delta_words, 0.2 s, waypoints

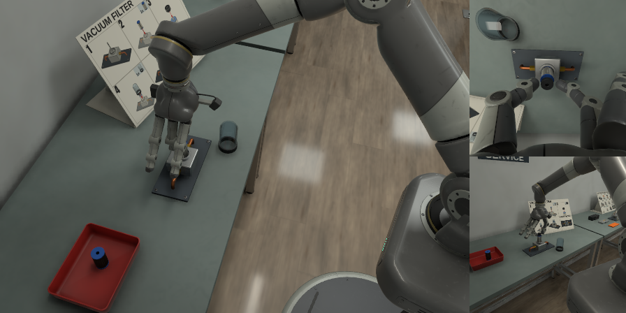R -97 805 705, 0 100 0, -27 0 -96, 31, tips 0 -29 176, 30 123 158, 0 26 178, -30 125 157. Camera 936, 4 78 62, 100 -5 0

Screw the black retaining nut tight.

R right 0 ccw 25 close 1t500499500i500502498m500499500r500500500
